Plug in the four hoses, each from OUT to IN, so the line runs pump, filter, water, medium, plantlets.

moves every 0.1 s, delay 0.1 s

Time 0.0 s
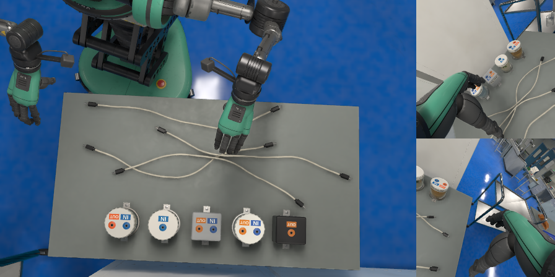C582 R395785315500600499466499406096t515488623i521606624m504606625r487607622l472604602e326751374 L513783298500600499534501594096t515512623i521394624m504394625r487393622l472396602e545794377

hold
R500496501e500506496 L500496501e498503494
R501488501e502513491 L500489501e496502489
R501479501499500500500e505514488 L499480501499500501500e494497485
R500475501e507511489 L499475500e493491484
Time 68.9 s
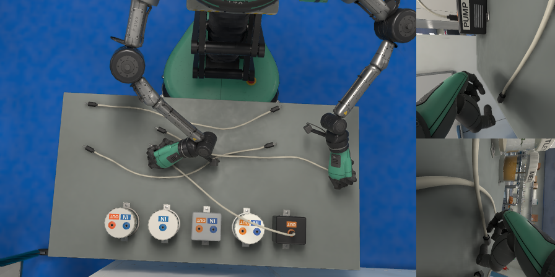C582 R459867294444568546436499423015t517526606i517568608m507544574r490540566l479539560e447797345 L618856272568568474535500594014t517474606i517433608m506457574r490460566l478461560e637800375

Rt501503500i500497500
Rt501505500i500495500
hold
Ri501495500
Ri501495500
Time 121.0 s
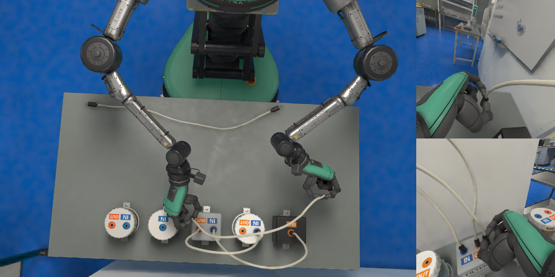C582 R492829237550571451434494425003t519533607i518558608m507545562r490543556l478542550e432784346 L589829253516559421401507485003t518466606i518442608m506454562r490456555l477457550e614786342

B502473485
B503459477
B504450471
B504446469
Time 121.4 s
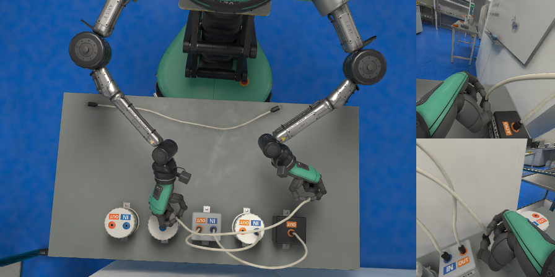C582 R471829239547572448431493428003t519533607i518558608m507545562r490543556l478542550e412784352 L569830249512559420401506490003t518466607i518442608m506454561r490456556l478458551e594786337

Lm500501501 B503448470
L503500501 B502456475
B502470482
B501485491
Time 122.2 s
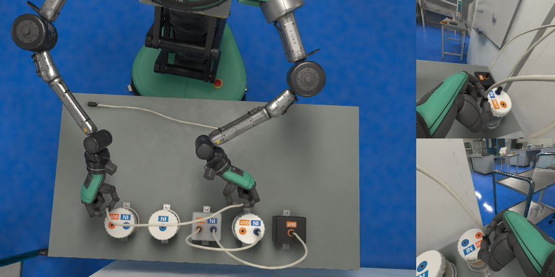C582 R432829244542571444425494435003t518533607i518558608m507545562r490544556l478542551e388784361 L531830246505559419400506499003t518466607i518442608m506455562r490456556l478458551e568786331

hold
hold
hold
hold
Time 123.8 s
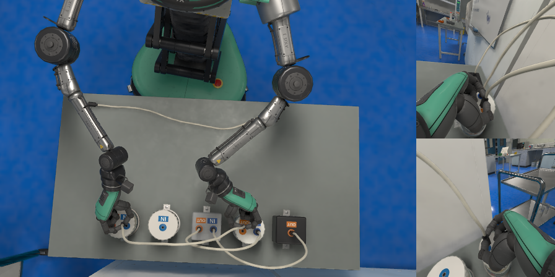C582 R443829232542571444425494435003t517534606i518558608m507545562r490544556l478541551e405784351 L531829229505559419400507499003t518466606i518442608m506455562r490456556l478458551e557789329

Rt501511494i502489493r500500499l500501499 Lt501486492i503513492m500499499r500500499l500500499
Rt501510495i501490494 Lt501490494i502510494
hold
Rl501500500 Lm500500501l501500501
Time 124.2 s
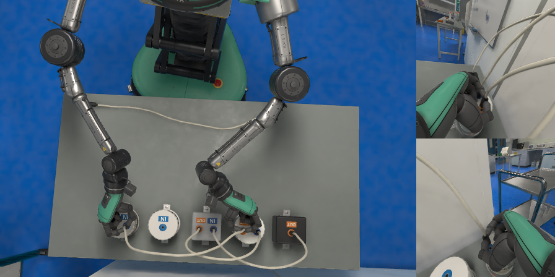C582 R444829231542571444424494435003t517534606i519558608m507545562r490543555l478542550e406784351 L531829228505559419400507499003t518466606i518442608m506454562r490456555l478458550e556789329

hold
hold
hold
hold
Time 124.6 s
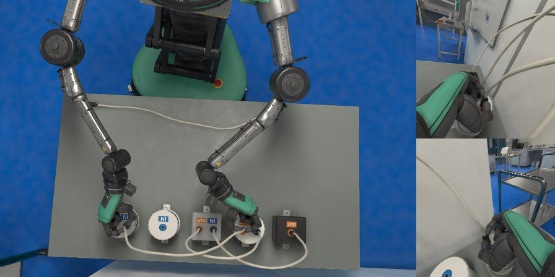C582 R443829231542571444424494435003t517534606i519558608m507545562r490543555l478542550e406784351 L531829228505559419400507499003t518466606i518442608m506454563r490456555l478457551e556789329

hold
hold
hold
hold
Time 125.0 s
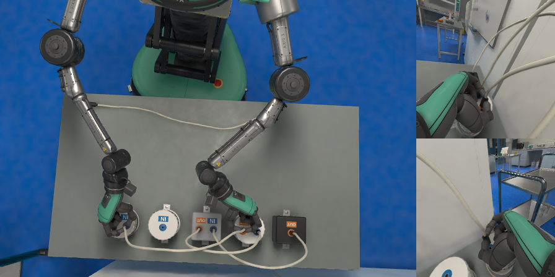C582 R443829231542571444424494435003t517534606i519558608m507545562r490543555l478542550e406784351 L531829228505559419400507499003t518466606i518442608m506454563r490456555l478457551e557789329

R499502501499499497500 L500500499501500501500
R497505501499499494500 L500502498503499502500
R496506501499499493500 L500502497504499502500
R497505501498499494500 L500502497503499501500
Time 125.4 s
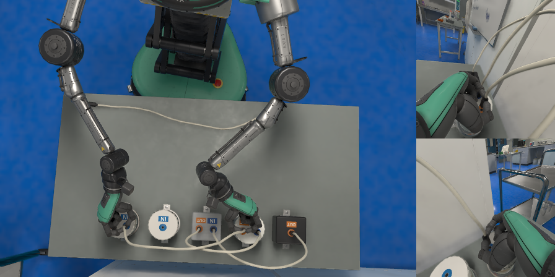C582 R443831231547568444425497434003t517534606i519558608m507545562r490543555l478542550e404786352 L531830228504561421400505498003t518466606i518442608m506454563r490456555l478457551e555789329

R499503501 L501501498
R500501500
R501499500500500499500
hold
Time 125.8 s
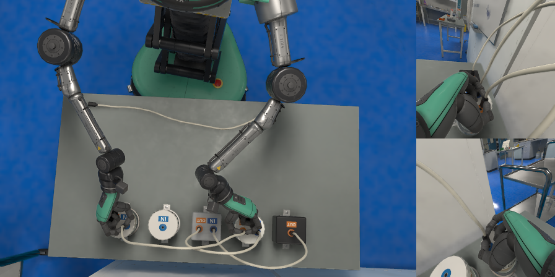C582 R442832231550566443425499434003t517534606i519558608m507545562r490543555l478542550e404787352 L531831227505562422400504498003t518466606i518442608m506454563r490456555l478457551e554789328

hold
R499500500501501500500 L500500501
R499501500502501501500 L500501501501501499500
R500502500 L501503501
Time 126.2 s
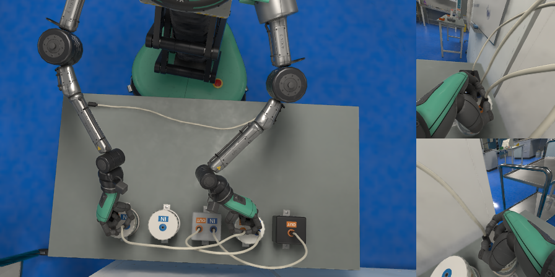C582 R442832231550566444425501434003t517534606i519558608m507545562r490543555l478542550e404787352 L531831227505562422400504498003t518466606i518442608m506454563r490456555l478457551e555789328

R500503500 L501504500500500500500
R500505500 L500505500
R500506501 L499506500
R501506501 L499507501
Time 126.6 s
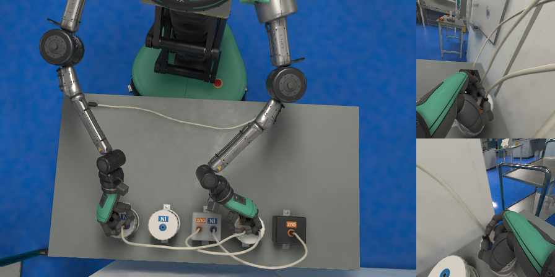C582 R442834231549567444425501434003t517534606i519558608m507545562r490543555l478542550e405788352 L531833227505563422400505498003t518466606i518442608m506454563r490456555l478457551e554790329

R500507501501500501500t502511494i502489493r500500501 L499507501
R500509501503500502500t502514493i502487492 L499508501t500488494i502511494l500501500
R500510500504500502500t502516491i501485490 L499509500t500486492i503513492
R500509500503500502500t502518490i502483489l500500501 Lt500484491i503515491
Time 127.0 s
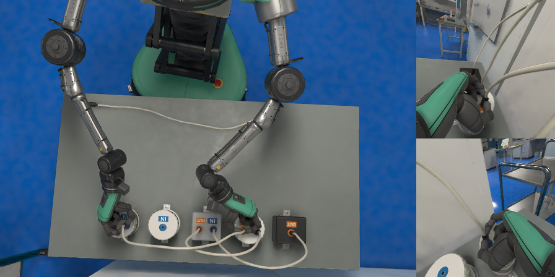C582 R442835232548568445425500434003t519534606i519558607m507545562r490543556l478542550e406788352 L531835228505562422400505498003t519466606i518442608m506454563r490456555l478458551e553791329

Rt501520489i503481487 L500505499t500482489i504517489r500500501
Rt501522487i504479485 Lt501480487i504519487
Lt501478486i504521485
R501505500 Li505521485
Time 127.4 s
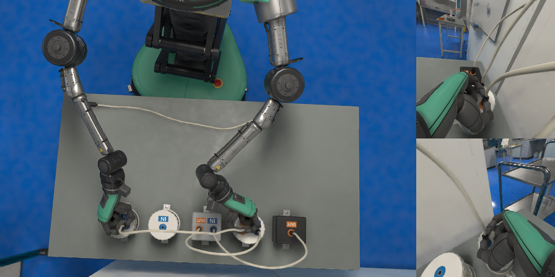C582 R442836232547570446425500434003t520534606i519558608m507545562r490543556l478542551e407788352 L531836228505563422400505498003t519466606i519442608m506454563r490456556l478458551e553791329

hold
hold
hold
hold
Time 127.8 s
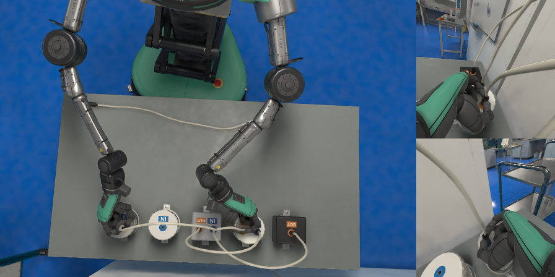C582 R442836232547570446425500434002t520534606i519558608m507545562r490543556l478542551e407788352 L531836228505562422400505498003t519466606i518442608m506454563r490456556l478458551e553791329

hold
hold
hold
hold
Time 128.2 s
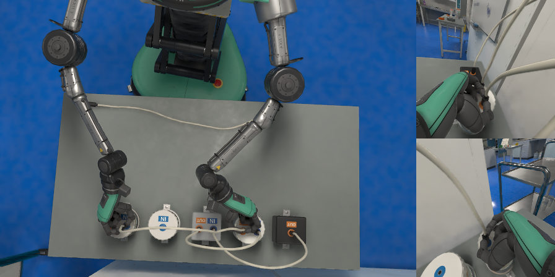C582 R442836232547570446425500434002t520534606i519558608m507545562r490543556l478542551e407788352 L531836228505562422400505498003t519466606i518442608m506454563r490456556l478458551e553791329

hold
hold
R501502500t500520488i504480486 L500502499t501480487i505520486
R501500500t500509496i502490495 L500500499t500490495i502510495
R501499500t500499500i501500500 L500499499501500500500t500501500i500501500
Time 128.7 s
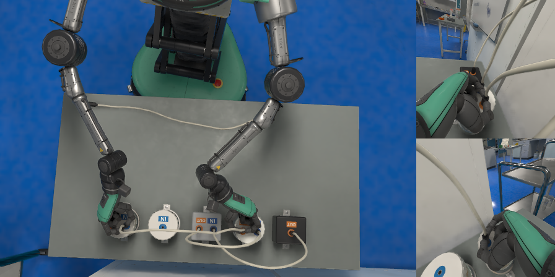C582 R442836232547570446425501434003t520534606i519558608m507545562r490543556l478542551e406788352 L531836228505563422400505498003t519466606i518442608m506454563r490456556l478458551e554791329

R501498500i499501500 L500498499501500501500i500499500
R501496500t500498500i499502500 L500496500502500502500t500502500i500498500
R501493500499500500500t500497501i499502500 L500494500503500502500t500503500i500497500
R500491500i500502499e497493499 L500492500504500502500t500503501i499497500
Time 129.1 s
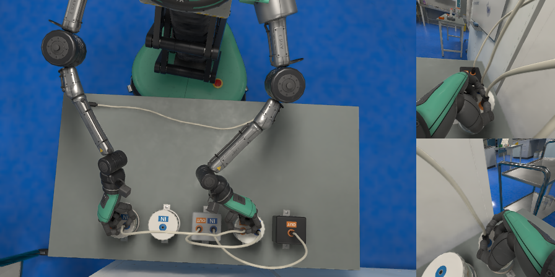C582 R443835232547570447425501434005t520532606i519560608m507545562r490543556l478542551e406787352 L531834228503565424400503498006t519468606i518440608m506454563r490456556l478458551e554790329

R500491500t500499500 L500492500504500502500t500502500
R500493500i500502500m500499503r500498502l500499502 L500494500504500502500i500499500
R501495500499500501500t499500499i499501500m500499506r500499503 L500496500503500502500t500499500i500499500m500501503r500502502l501501502
R500497500m500500506r500498507l501498505 L500497500t499499500i500499499m500501506r500501503l500501503
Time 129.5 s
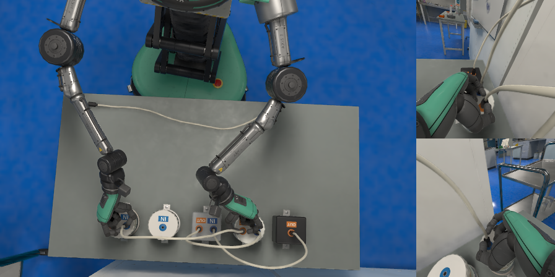C582 R443832232547570446425500434008t520531607i519563608m507544564r490542557l478542552e405785351 L531832228501569428400500498009t519470606i518437608m506454563r490457556l478459551e554789328

R500499500500500500500t498500500m500500506l501499503 Lm500500506
Rm500500506r500500504l501498503 Lm500501505r500500502
Rr500500502l501498503 Lr500500502l501500502
Rr500500502
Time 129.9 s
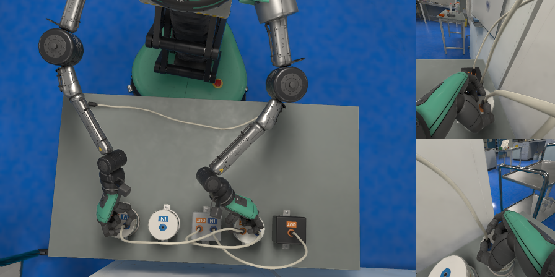C582 R443831232547570446425499434008t518531606i518563607m507544572r490541564l479539557e405785351 L531831228501569428400500498008t518469606i518436608m506456570r490458560l478459554e555789328

Rl500500502 L500500500r500500502
Rr500499501 Ll500500501
Lr500501501
Lr500501501l500501501
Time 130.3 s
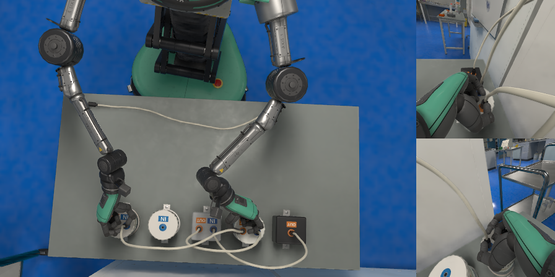C582 R443831232547570446425499434008t517531606i518563607m507544573r490540566l479539559e405785351 L531831227501569428400500498008t518469606i518436608m506456571r490458562l478460556e554789328

hold
Lr500501501
hold
Lm500500501l501500501
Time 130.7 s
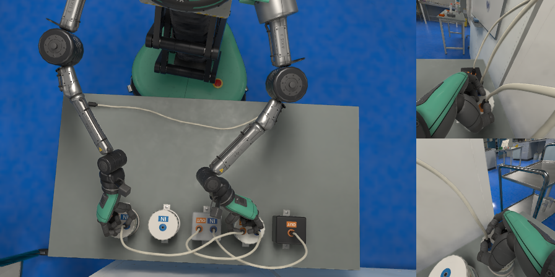C582 R443831232547570446425499434008t517531606i518563607m507544573r490540566l479539559e405785351 L531832227501569428400500498008t518469606i518436608m506456571r490459563l478461556e554789328

Lm500500502r500500502l501500502
Li500501500m500500502
Lm500500502r500500502l500500502
Lm500500502
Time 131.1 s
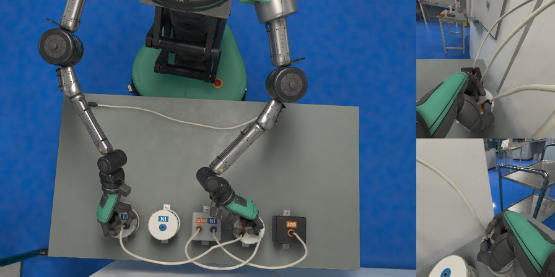C582 R443831232547570446425500434008t517531606i518563607m507544573r490540566l479539559e405785351 L531832227501569428400500498008t518469606i518437608m506457572r490459565l479461558e554789328

hold
hold
hold
hold
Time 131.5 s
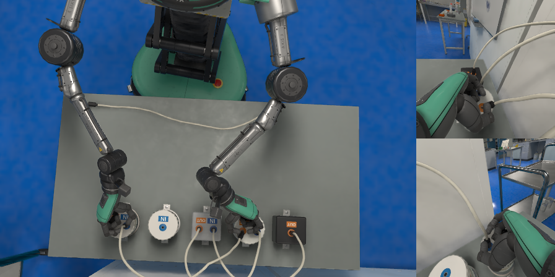C582 R443831232547570446425500434008t517531606i518563607m507544573r490540566l479539559e405785351 L531832227501569428400500498007t518469606i518437608m506457574r490459566l478461559e554789328

hold
hold
hold
hold
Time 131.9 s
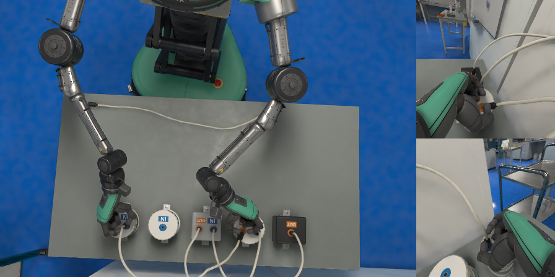C582 R443831232547570446425500434008t517531606i518563607m507544573r490540566l479539559e405785351 L531832227501569428400500498007t518469606i518437608m506457574r490459566l478461559e554789328

hold
hold
R499500501t500501500i500499500 Lt500499500i500501500
Rt500505500i500495500 L499500501500499500500t500495500i501505500
hold
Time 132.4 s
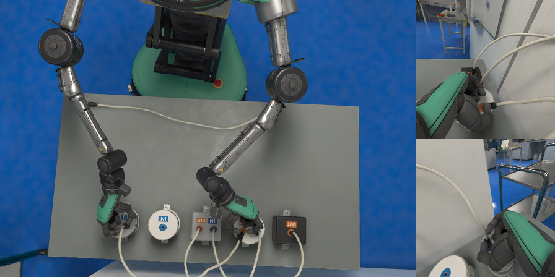C582 R442831232547570446425499434007t517531606i518562607m507544573r490540566l479539559e405785351 L531832228501569428400500498007t518469606i518438608m506457574r490459566l478461559e554789328

R500499500t500504500i501495500 Li501505500
R500500500i501495500m499500501 Li500505500
R500501500i501495500 L500501500t500499500i500505500
R501503500t500502500i500495500 L501503499t500498500i501505500
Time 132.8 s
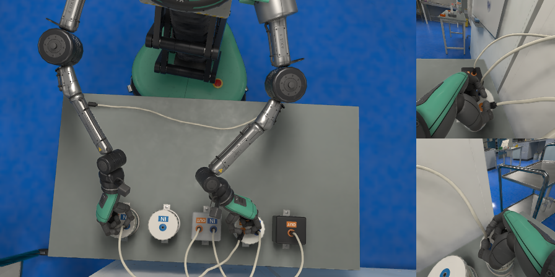C582 R442831232547570446425499434000t518536607i519556608m506544574r490540566l479539559e405785351 L531832228502569428400500497000t518464606i519444608m506457574r490459566l478461559e554789328

R502505500t500499500i500499500 L502505498t500497500i501504500
R502508500t501508495i502491495m500500498r500500499l500501499 L502506498t500497500
R502511499t502517489i504483488m500500497r500500497l501501498 L501507498t500496500
R502512499t502523485i504478483l501501497 L500508498t500496500
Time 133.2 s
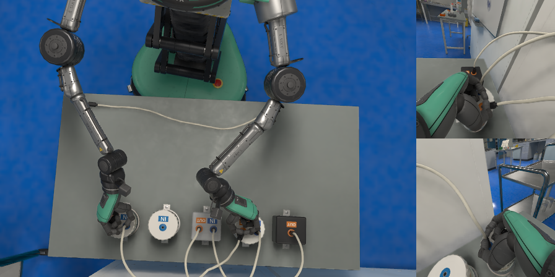C582 R443832231547569445425499434000t519536606i521555608m506544573r490540565l478539558e406786351 L531834227502569428400500497000t518462607i520448608m506457574r490459566l478461559e553790328

R500513500i503479484m501500497r500500497 L501508498t500500499i500501499
R499515502t502521487m501500497r500500497l500500498 L501507499t500498498i500503498m500500498r500500499l501500499
R499516502m500500497r500500497l500500498 L499506499m500500497r500500497l501500498
R499516502m500500497r500500497l500500498 Lm500500497l500500497
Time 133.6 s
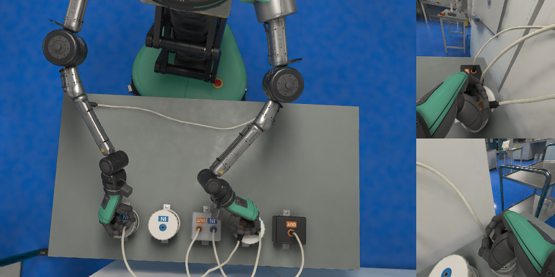C582 R444833231547569445425498434000t519538604i520554607m507544569r490540561l479540555e407786351 L532837227502569428400500497000t518460606i519449608m507457573r490459565l479461559e552791328

Lm500500497r500500497
R498516502i504480486m500500497r500501497l500501498 Lm500500497l500499498
Lr500499498
Rm500500497l500501498
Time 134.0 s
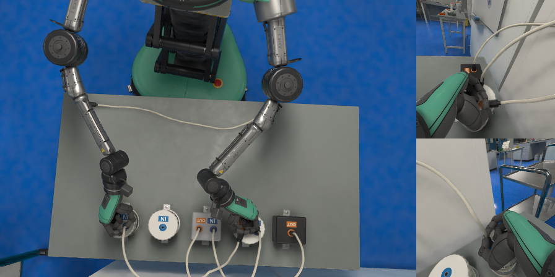C582 R444833231547569445425498434000t519538604i520554607m506544566r490540558l479541553e407787351 L532837227502569428400500497000t518460606i519449608m507456569r490459562l478460556e552791328

Rm500501498r499501499
L499501497
hold
Rr500502499l500501499 Lt500499499
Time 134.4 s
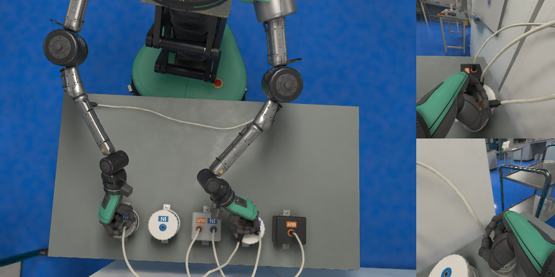C582 R444833231547569445425498434000t519538604i520554607m506545563r490541557l478541551e407787351 L531837227502569428400500497000t517460606i519449608m507456569r490459561l479460555e551791328

hold
hold
hold
hold
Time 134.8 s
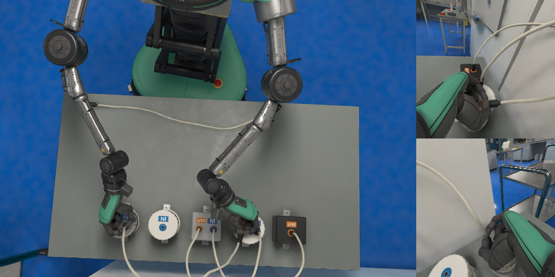C582 R444833231547569445425498434000t519538604i520554607m506545563r490543556l478542550e407787351 L531837227502569428400500497000t517461606i519449607m507457569r490459561l479460555e551791328

R497517503
R496517504 Li500501499
R496518504
R497516504
L499501498
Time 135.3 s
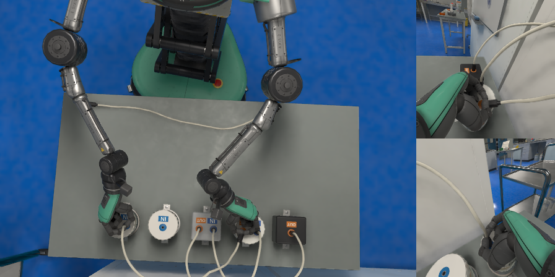C582 R443834231547569445425498434000t519538604i520554607m506545563r490543556l478542550e407787351 L531837227502569428400500497000t517461605i519449607m507457569r490459561l479460555e551791328

hold
R497514503
hold
R497513503t502519488
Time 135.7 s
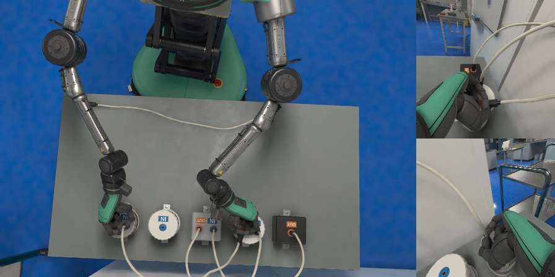C582 R443834231547569445425499434000t519538604i519554607m506545563r490543556l478542550e407787351 L531837227502569428400500497000t517461605i519449607m507457569r490459561l479460555e551791328

R499507502501500500500t501513493i502487491m500500502r500499502l501499502
R500501501500500500500t499500500i500502498m500499507r500499504l501497504
R500499500t499490503i498512501m500499509r500497507l500498505
R499499500t499488503i498513501m500500506r500498507l500498507 Lt501491495i502509494
R497498503t499487503i498511501m500500505 Lt503483489i504516488m500500499r500500499l500500499
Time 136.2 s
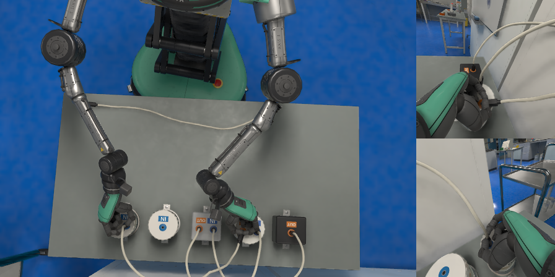C582 R443834231547569445425499434008t518530606i518564607m506544572r490540563l478539557e406787352 L531837226502569428400500498000t517460605i519449607m507457569r490459561l479460555e551791328

R494497507t499494500i499504500 Lt504478485i505520484m500500497r500499498l500499498
R489495513t500499499r500500502e478496508 Lt504478485r500500497
R486494516i500499500r500500501e474495511 Lm500500497r499499497l500499498e500497499
R487495514e478496511 Lm500499498l500499498
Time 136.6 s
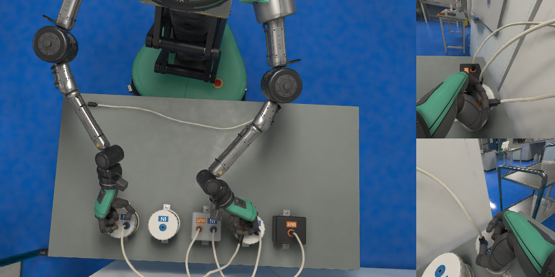C582 R439832236547569445425498434015t517525606i517568607m506543575r490540566l478539560e398786355 L531837226502569428400500498000t517460606i519450607m507456565r490458558l478459553e551791328

R492497510t500501500 Lm500499498r500499498
R496499505 Lt504478484m500499498l500500499
Lt504480486i505517486m500499498r500499498l500500498
R501500500 Lt503485489i504514489m500499497r500499498l500499498
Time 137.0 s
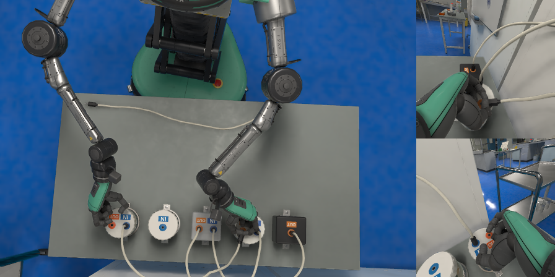C582 R436831239547569445425498434014t517526606i517568607m506543575r490540566l478539560e394785357 L531837226502569428400500497000t517459606i519450607m507455563r490457556l478458551e551790328

Lt502489493i503509493r500499498l500499498
Lt501494496i501505497m500499497r500499498l500499498
L499496500502500500500t501499498i501500499r499499498
L497491500504501500500t500501499i500499500m500500501r499500501l501501501
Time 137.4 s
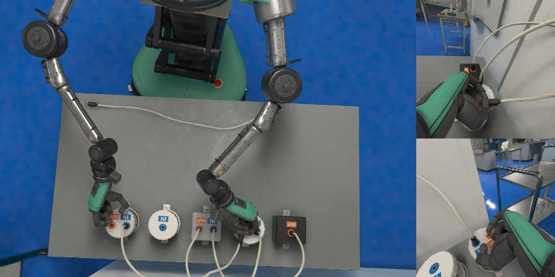C582 R437831239547569445425499434014t517526606i517568607m506543575r490540566l478539560e394785357 L531837226502570429400500497000t517460605i520449607m507454559r490456553l477457548e551790328

L493489499507505500500m500502505r500501503l501502503
L490490498510509499500m500502506r500502505l501502504
L493493494510512499500t501496498i501504498m500501506r500502505l501502504
L496495491510514498500t502487492i503511492
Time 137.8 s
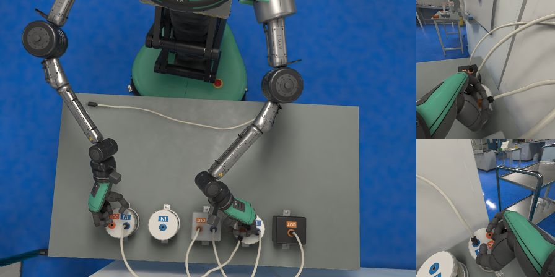C582 R437831239547569445425499434014t517526606i517568607m506543575r490540566l478539560e394785357 L527833225494578438400500509000t517461605i520449607m507456565r490458558l478459553e551787327

L500497490509515498500t503485490i504514490m500500499r500499499l500499500
L500498490508515499500t502488492i503511492r500500498l500500498
L500498492506511499500t502493495i502505495m500500499r500500499l501500500
L499498495504507499500t501504500i500493500m500500502r500501505l501501504
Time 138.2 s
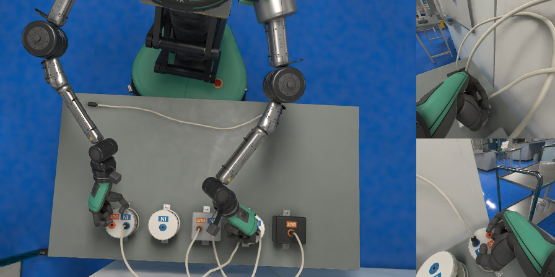C582 R437831239547569445425499434014t517526606i517568607m506543575r490540566l478539560e394785357 L527833222485585450404500529000t518460604i520449606m507456565r490458558l478459552e552785326

L500499498502504499500t500512503i498485502m499501509r500501505l500501503
L500500499501502500500i496485503l501502503
Lt499509502r500500502l501501503
Lt500503500r500500502
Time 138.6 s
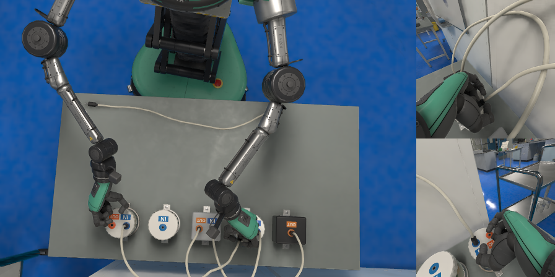C582 R437831239547569445425499434014t517526606i517568607m506543575r490540566l478539560e394785357 L527833221484587453405500532011t517472607i518434608m506457574r490459563l479461557e552784326

Lr500500502
Li499500499r500500502l500500501
Ll500500501
Lt500499500i500501500
Li500501500
hold
L501499502
hold
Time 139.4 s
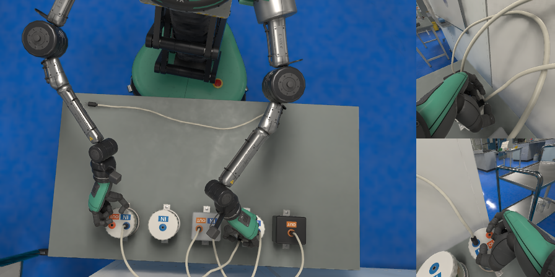C582 R437831239547569445425499434014t517526606i517568607m506543575r490540566l478539560e394785357 L527833221484587453405500532011t518472607i517434608m506457574r490459566l479461559e552784326

L501499502
hold
hold
hold
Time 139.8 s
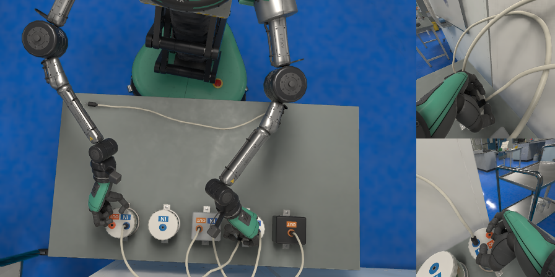C582 R437831239547569445425499434014t517526606i517568607m506543575r490540566l478539560e394785357 L527832222484587453405500532011t518472607i517434608m506457574r490459566l479461559e553784327

L500500500502501499500
L500500500504502497500
L500501501507503494500
L501503501509504492500
L501504501510505491500
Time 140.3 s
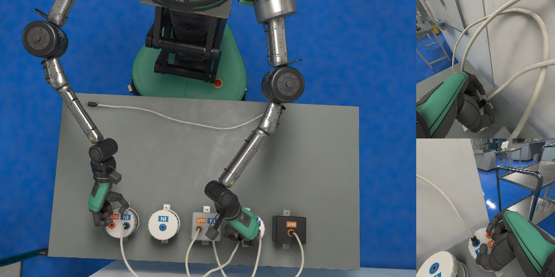C582 R437831239547569445425499434014t517526606i517568607m506543575r490540566l478539560e394785357 L527833222487591460407503536011t518472607i517434608m506457574r490459566l479461559e548783326

L501504502510505492500
L501505503508503494500
L502506503505502496500
hold
